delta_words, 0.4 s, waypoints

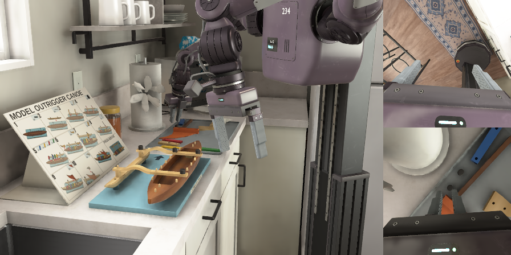R -74 429 1829, -17 95 27, 85 0 53, 20. L 100 253 823, 21 98 -5, -52 16 84, 110. Base. Camera 487, 0 25 97, 100 0 0

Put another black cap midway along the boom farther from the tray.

R left 1 down 37 away 15 cw 1 L right 0 B500500500
